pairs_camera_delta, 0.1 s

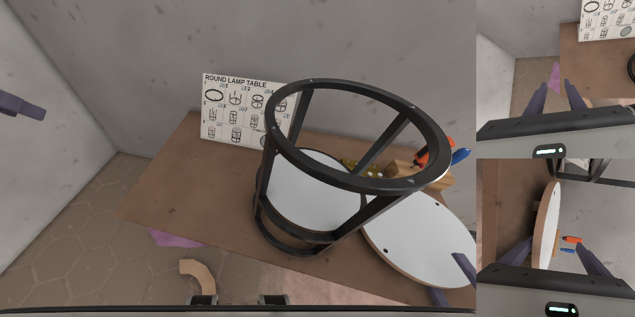R 552 293 486, 13 -68 73, 1 -73 -68, 108. L -422 -94 351, 0 18 98, 99 15 -3, 45. Base. Head 0 50. Camera 1243, 0 -64 -77

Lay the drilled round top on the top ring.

R: position x=+0 y=+1 z=+0 rotation rx=+0.0 ry=-0.1 rz=+0.0 grip=-40 | L: position x=+0 y=+0 z=+0 | base forward=+0 left=+0 turn_left=+0.0
